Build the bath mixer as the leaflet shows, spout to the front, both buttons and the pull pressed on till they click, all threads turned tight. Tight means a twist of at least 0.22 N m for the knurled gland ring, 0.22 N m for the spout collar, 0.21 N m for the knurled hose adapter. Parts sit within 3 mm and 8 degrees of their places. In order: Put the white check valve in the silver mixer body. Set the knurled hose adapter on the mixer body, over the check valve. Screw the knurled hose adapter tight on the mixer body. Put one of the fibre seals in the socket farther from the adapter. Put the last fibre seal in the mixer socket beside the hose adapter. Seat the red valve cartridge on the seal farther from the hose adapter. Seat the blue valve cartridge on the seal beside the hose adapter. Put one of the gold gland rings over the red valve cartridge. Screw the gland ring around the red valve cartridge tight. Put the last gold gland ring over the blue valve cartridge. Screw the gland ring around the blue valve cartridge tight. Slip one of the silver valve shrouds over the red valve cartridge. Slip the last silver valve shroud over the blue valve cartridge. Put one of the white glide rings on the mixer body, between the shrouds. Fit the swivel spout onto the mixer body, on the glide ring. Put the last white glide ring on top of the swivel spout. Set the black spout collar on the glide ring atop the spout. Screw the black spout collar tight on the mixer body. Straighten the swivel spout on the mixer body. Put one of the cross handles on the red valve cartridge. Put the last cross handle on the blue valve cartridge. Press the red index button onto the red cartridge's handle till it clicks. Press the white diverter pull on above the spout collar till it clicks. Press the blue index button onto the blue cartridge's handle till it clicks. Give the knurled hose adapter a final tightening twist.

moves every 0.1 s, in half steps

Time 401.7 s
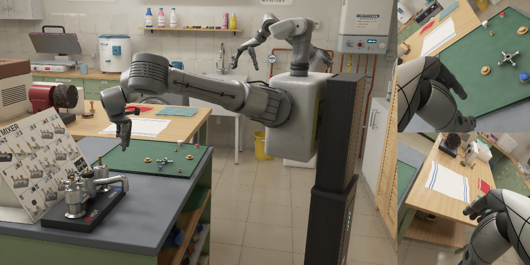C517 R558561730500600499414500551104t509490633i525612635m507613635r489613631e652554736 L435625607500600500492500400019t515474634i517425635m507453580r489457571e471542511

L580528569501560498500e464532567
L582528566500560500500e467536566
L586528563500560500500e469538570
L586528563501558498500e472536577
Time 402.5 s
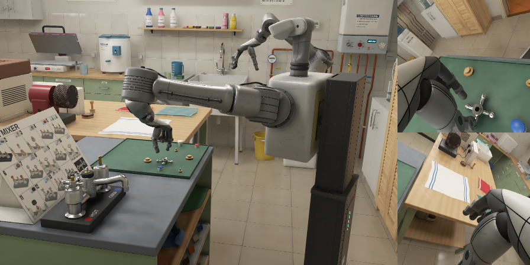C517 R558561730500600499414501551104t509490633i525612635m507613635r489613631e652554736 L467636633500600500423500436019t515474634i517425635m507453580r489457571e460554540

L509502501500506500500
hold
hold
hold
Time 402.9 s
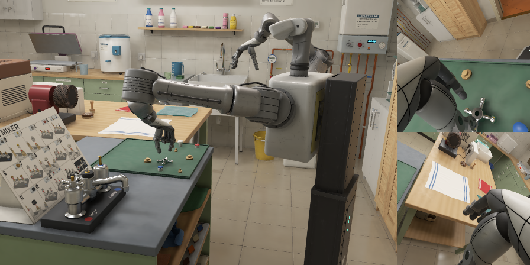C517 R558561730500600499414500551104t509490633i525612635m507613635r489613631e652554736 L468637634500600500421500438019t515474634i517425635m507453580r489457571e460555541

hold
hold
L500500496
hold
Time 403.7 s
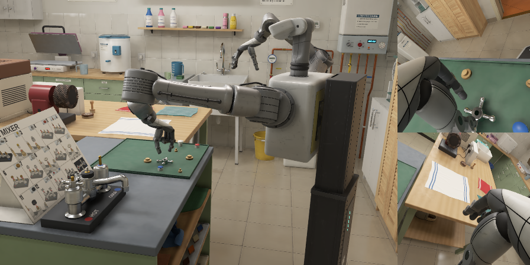C517 R558561730500600499414500551104t509490633i525612635m507613635r489613631e652554736 L468639634500600500421500438019t515474634i517425635m507453580r489457571e460556541

L499546497501496498500
L500540496
L500530496e498516508
L502520497
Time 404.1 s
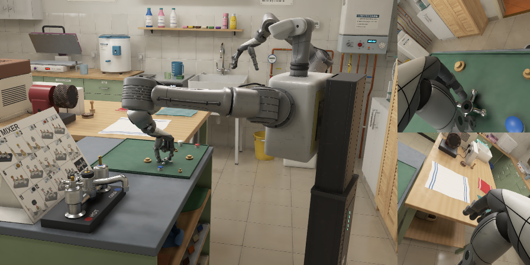C517 R558561730500600499414500551104t509490633i525612635m507613635r489613631e652554736 L468647633501600500422501437019t515474634i517425635m507453580r489457571e459561542

L503508499
L501502498
hold
Lt500498500i499502500
Lt501495500i500505500
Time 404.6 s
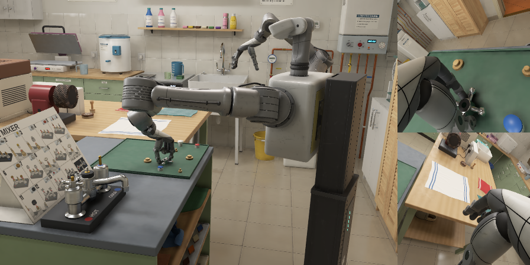C517 R558561730500600499414500551104t509490633i525612635m507613635r489613631e652554736 L468649633501600500422501437018t515474634i516425635m507453580r489457571e459561542

Li500505500
Lt500496500i500506500
Lt500496500i500505500
Li501506500
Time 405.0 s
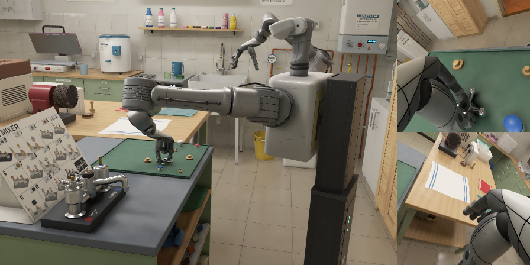C517 R558561730500600499414500551104t509490633i525612635m507613635r489613631e652554736 L468649633501600500422501437011t515469634i516431636m507453580r489457571e459561542

Lt500497499i501504499m500500499
Lt500493498i501508497m500500497r500500498
Lt501488497i501512496m500500496r500500497
Lt501488497r500500497
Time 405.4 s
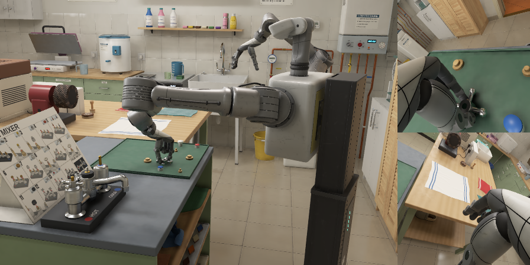C517 R558561730500600499414500551104t509490633i525612635m507613635r489613631e652554736 L468649633501600500422501437009t515468634i517433635m507452577r489457569e459561542

L501496498t501487497m500500497r500500497
L501484498t501487497m500500497r500500497
L502470497t501487497m500500497r500500497
L502466497t501488496i502512496m500500497r500499497
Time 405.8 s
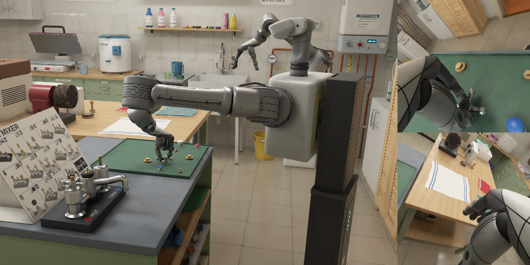C517 R558561730500600499414500551104t509490633i525612635m507613635r489613631e652554736 L468645634501600500422501437009t516468634i516433636m507452574r489457565e459560541

L502470497t501488496m500500497r500499497
L499482497t501488496m500500497r500499497
L499492497t501488497m500500497
Lt501488497m500500497r500499498
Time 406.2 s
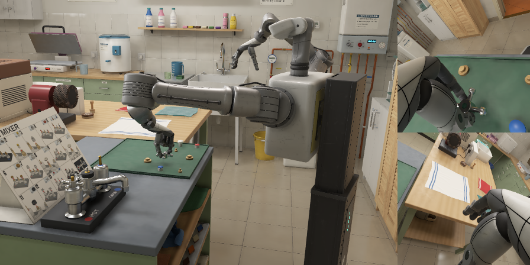C517 R558561730500600499414500551104t509490633i525612635m507613635r489613631e652554736 L468642633501600500422501437009t516468634i517433635m507452570r489455562e459558541

Lt501488497m500499497
L501494498t501488497r500498499
L499474495500498500500t501488497e503482499
L495452485500492500500t501488497
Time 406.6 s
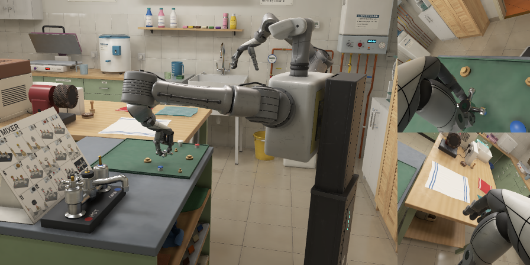C517 R558561730500600499414501551104t509490633i525612635m507613635r489613631e652554736 L468640633501600500423501436010t516468634i517433635m507451567r489453560e460556540

L479450457500478500500t501488497
L462460428500466500500t501487497i502511497
L453468411500458500500t501487497e527464409
L452468410500456500500t501488497
